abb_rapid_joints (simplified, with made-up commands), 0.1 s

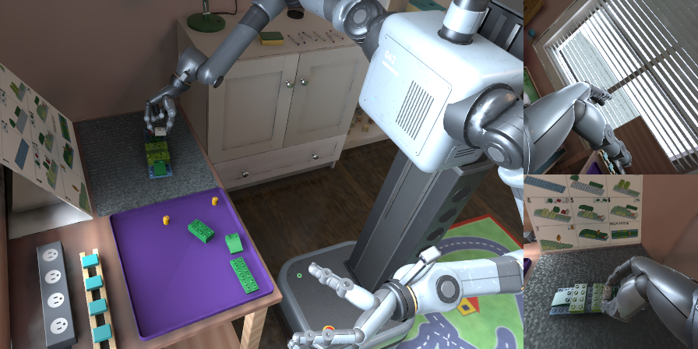R joints 36 90 -74 98 64 -11 79, 567 -434 72, 12 51 -85, 88 -46 -15, 13, tips 17 27 123, 25 67 125, 6 45 63, -14 43 56. L joints -31 32 1 130 -24 -11 149, 498 320 296, 78 -62 2, -62 -78 8, 96, tips 17 13 122, 29 -106 123, 6 -107 125, -18 -107 121. Torso joints 647. Base. Camera 731 543 849, -34 -63 -70, -92 38 10
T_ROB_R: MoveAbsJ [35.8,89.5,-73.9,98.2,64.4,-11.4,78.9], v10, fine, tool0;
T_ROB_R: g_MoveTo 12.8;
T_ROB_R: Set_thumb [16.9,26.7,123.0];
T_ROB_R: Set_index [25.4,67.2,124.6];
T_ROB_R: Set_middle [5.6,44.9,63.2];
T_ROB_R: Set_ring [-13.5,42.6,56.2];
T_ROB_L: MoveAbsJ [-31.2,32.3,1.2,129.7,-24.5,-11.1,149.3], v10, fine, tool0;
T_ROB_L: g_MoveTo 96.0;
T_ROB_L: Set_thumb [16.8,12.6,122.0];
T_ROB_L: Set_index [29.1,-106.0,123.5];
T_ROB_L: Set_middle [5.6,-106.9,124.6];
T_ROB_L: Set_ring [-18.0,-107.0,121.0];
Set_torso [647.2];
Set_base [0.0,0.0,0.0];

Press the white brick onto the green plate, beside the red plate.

T_ROB_R: MoveAbsJ [45.3,89.3,-82.0,93.5,92.6,-11.7,51.5], v400, fine, tool0;
T_ROB_R: g_MoveTo 0.0;
T_ROB_R: Set_thumb [23.5,55.9,111.9];
T_ROB_R: Set_index [23.4,38.1,112.5];
T_ROB_R: Set_middle [5.6,45.0,63.2];
T_ROB_R: Set_ring [-13.4,42.6,56.1];
T_ROB_L: MoveAbsJ [-31.2,32.2,1.2,129.6,-25.0,-10.9,149.8], v10, fine, tool0;
